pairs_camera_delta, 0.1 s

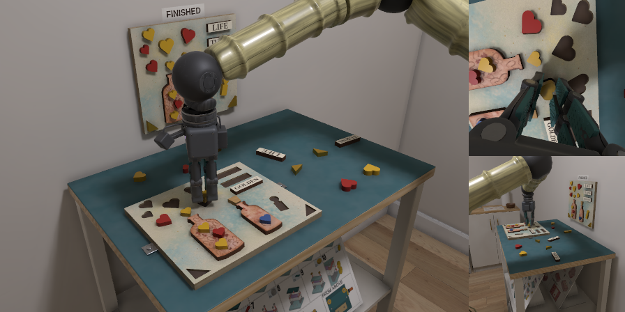R -62 66 784, 1 88 47, -18 -46 87, 21. Base. Camera 477, -2 -88 -47

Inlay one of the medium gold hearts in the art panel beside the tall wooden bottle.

position x=+0 y=+4 z=+3 grip=-5 | base forward=+0 left=+0 turn_left=+0.0
